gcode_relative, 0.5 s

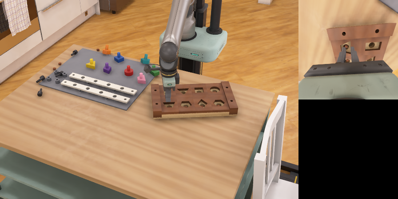R 600 161 70, 0 0 -100, -88 -48 0, 15. Camera 1871 694 1098, -72 -35 -60, -43 90 -1

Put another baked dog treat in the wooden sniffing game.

G91 G1 X-48.6 Y-82.6 Z33.9 A-0.6 B-0.8 C4.6 S25.2
